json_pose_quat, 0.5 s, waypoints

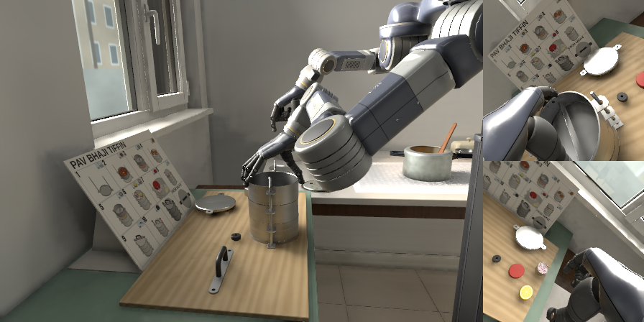R 410 -289 249, 0 0 -100, 100 0 0, 43, tips 15 7 124, 14 87 125, 6 44 74, -10 40 66, -22 39 59. L 433 -4 153, 0 -1 -100, -100 0 0, 96, tips 19 25 117, 22 -117 118, 4 -116 120, -12 -113 118, -27 -105 102. Base. Camera 354 830 429, 18 -95 -25, -98 -18 -5
{"right": {"position": [0.410, -0.289, 0.249], "rotation": [0.002, 0.706, 0.708, 0.000], "gripper": 0.043, "thumb": [0.015, 0.007, 0.124], "index": [0.014, 0.087, 0.125], "middle": [0.006, 0.044, 0.074], "ring": [-0.010, 0.040, 0.066], "little": [-0.022, 0.039, 0.059]}, "left": {"position": [0.433, -0.004, 0.153], "rotation": [0.001, 0.707, -0.707, 0.003], "gripper": 0.096, "thumb": [0.019, 0.025, 0.117], "index": [0.022, -0.117, 0.118], "middle": [0.004, -0.116, 0.120], "ring": [-0.012, -0.113, 0.118], "little": [-0.027, -0.105, 0.102]}, "base": [0.000, 0.000, 0.000]}

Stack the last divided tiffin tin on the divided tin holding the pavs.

{"right": {"position": [0.512, -0.291, 0.219], "rotation": [0.003, 0.707, 0.707, 0.000], "gripper": 0.044, "middle": [0.006, 0.044, 0.073], "little": [-0.021, 0.039, 0.059]}, "left": {"position": [0.432, 0.000, 0.178], "rotation": [0.000, 0.706, -0.708, 0.004], "thumb": [0.017, 0.033, 0.110], "index": [0.022, -0.126, 0.110], "middle": [0.004, -0.125, 0.113], "ring": [-0.012, -0.123, 0.112], "little": [-0.028, -0.115, 0.094]}}
